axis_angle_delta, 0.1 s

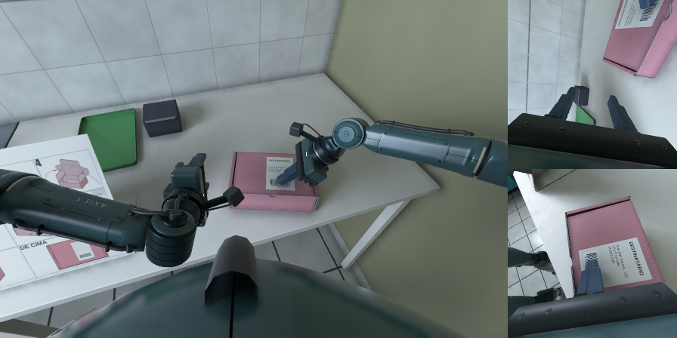R 482 -104 914, 8 60 -79, 99 -12 1, 0. L 443 86 1004, 91 -6 -42, -42 2 -91, 59. Base. Head -4 49. Camera 106 -5 1398, 65 -4 -76, -6 -100 0

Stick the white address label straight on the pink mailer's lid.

right position: -0.7 -2.7 3.8; rotation: -0.15 0.17 -0.97 3.1; gripper: 4.0
left position: 0.1 0.0 0.0
base: 0.0 0.0 0.0
head: 0.0 -0.1
